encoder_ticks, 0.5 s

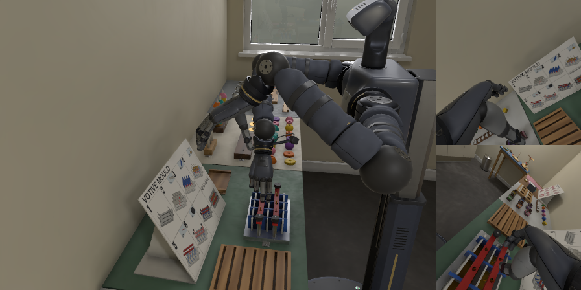R joints 97 3 -120 104 79 -24 16, 357 144 132, 0 -1 -100, -4 100 -1, 32, tips 15 23 124, 24 70 125, 6 70 125, -10 40 66, -21 39 60. L joints 92 85 -58 116 86 -88 30, 450 399 426, 0 0 -100, -100 0 0, 96, tips 15 12 123, 21 -106 124, 4 -106 125, -13 -107 122, -28 -104 102. Torso joints 752. Base. Camera 319 1250 813, 16 -90 -41, -98 -17 -1
3156,2083,683,3237,2951,1778,2227,32,15,23,124,24,70,125,6,70,125,-10,40,66,-21,39,60,3089,3016,1384,3366,3025,1048,2390,96,15,12,123,21,-106,124,4,-106,125,-13,-107,122,-28,-104,102,752,0,0,2048

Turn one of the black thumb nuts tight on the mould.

2977,2023,870,2991,3299,1504,1509,32,15,23,125,24,70,125,6,70,125,-10,40,66,-21,40,59,3088,3019,1384,3366,3026,1051,2388,96,15,12,123,21,-106,124,4,-106,125,-13,-107,122,-28,-104,102,753,0,0,2048
